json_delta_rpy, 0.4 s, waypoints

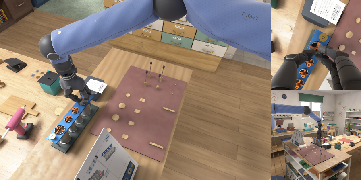R 932 -33 143, -3 -6 -100, -78 -63 6, 2, tips 0 -13 177, 15 16 178, -15 8 177. Base. Camera 366 212 909, 41 -49 -77, -75 -66 2

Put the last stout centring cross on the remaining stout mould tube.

{"arm": {"position": {"x": -0.5, "y": -0.5, "z": 0.4}, "grip": 0.04, "thumb": {"thumb_x": 0.0, "thumb_y": -2.3, "thumb_z": 0.1}, "index": {"index_x": 0.0, "index_y": 2.3, "index_z": 0.0}, "middle": {"middle_x": 0.0, "middle_y": 2.0, "middle_z": 0.0}}}
